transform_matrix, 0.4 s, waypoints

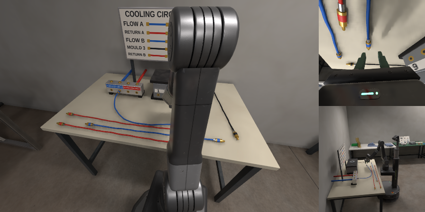R 474 -5 74, 26 -43 -87, 86 51 0, 36. Base. Camera -89 27 571, 73 24 -64, 32 -95 0
matrix: -0.440 0.861 0.256 0.474 0.746 0.509 -0.430 -0.005 -0.500 0.002 -0.866 0.074; gripper: 0.036
base: 0.000 0.000 0.000

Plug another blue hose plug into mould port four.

matrix: -0.353 0.912 0.206 0.466 0.790 0.409 -0.456 -0.008 -0.501 0.002 -0.865 0.069
